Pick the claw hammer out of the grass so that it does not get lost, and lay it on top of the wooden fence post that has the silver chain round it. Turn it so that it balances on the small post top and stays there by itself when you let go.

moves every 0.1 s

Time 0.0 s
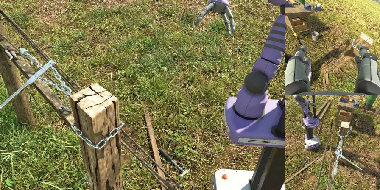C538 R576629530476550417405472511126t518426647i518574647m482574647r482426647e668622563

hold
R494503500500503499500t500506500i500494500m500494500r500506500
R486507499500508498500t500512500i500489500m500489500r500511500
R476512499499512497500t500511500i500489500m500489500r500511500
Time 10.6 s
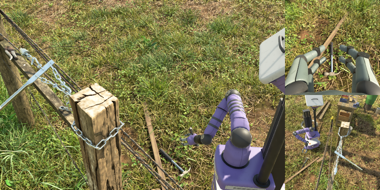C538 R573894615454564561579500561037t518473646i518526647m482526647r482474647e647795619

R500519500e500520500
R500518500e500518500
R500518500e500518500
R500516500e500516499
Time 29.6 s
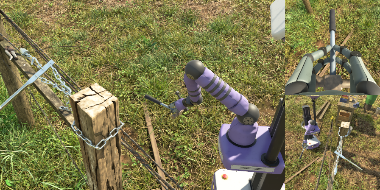C538 R546813614449569551570500571003t518490646i518510647m482513643r482487643e564695548

R500475500e503475499
R501473500e505473498
R501476499e504476499
R500479499e502479500
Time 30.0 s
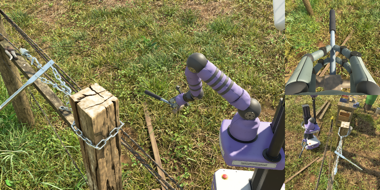C538 R546802614449569551570500571003t518490646i518510647m482513643r482487643e565684548

R500479500e501479500
R500480500e500480500
R500479500e501480500
R500479500e501479500
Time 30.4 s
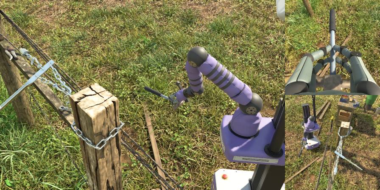C538 R546794614449569551570500571003t518490646i518510647m482513643r482487643e565676548

R501478500e501479499
R501480500e501480500
R501480499e501480500
R500481499e500480500
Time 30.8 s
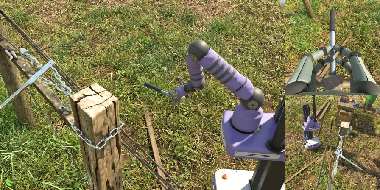C538 R546785614449569551570500571003t518490646i518510647m482513643r482487643e565667548

R500479500e501479500
R501480500e500480500
R501480500e500480500
R500480500e500479499
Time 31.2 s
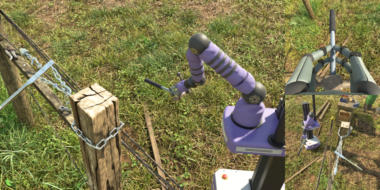C538 R546777614449569551570500571003t518490646i518510647m482513643r482487643e565659548

R500478500e502478499
R501479499e501479499
R501479499e501479500
R500479500e501479500
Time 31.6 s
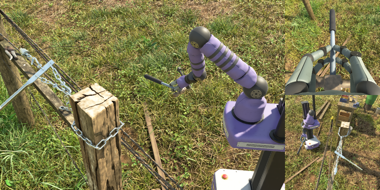C538 R546768614449569551570500571003t518490646i518510647m482513643r482487643e565650548

R500480500e501480500
R501483500e499483500
R501487500e496487501
R500492500e496493501
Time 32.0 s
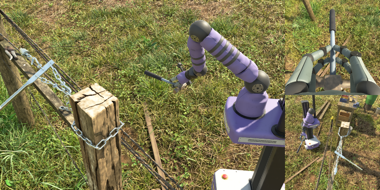C538 R546761614449569551570500571003t518490646i518510647m482513643r482487643e564643548

Re499497501
hold
hold
hold
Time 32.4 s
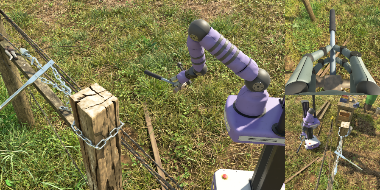C538 R546761614449569551570500571003t518490646i518510647m482513643r482487643e564643548

R498490499
R495481499500501500500
R491470499
R488462500500501500500
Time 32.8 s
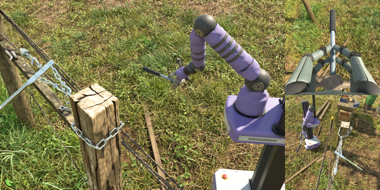C538 R543751614449569551571500571003t518490646i518510647m482513643r482487643e569636545

R485454500e533464480
R481448498500501500500
R479445496
R480445495500501500500
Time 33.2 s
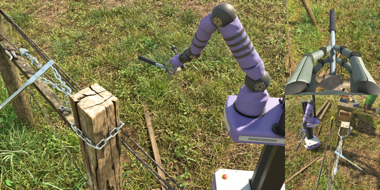C538 R535729613450569552572500570003t518490646i518510647m482513643r482487643e585620537

R480446494
R478447493
R477447492500500501500
R477448490
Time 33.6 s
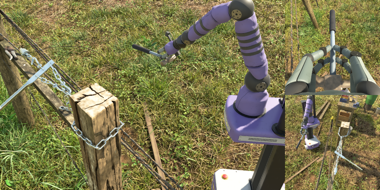C538 R525706610450569552572500569003t518490646i518510647m482513643r482487643e601612532

R476449487
R475450486501499500500
R474451484501498501500
R474452482500497501500e513496500
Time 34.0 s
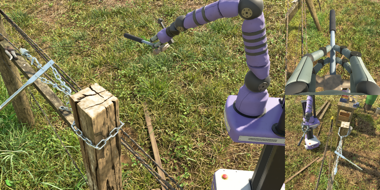C538 R514685603448568552571500571003t518490646i518510647m482513643r482487643e608609528

R473453479500496500500e509497502
R473455478501495500500
R471457474501494501500
R471460471500493501500
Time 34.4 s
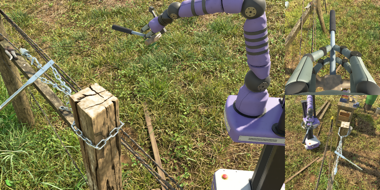C538 R501666592444568548565500576003t518490646i518510647m482513643r482487643e610608528

R471463469500492501500
R471465467500491501500
R471468463500490501500
R472471461500489500500
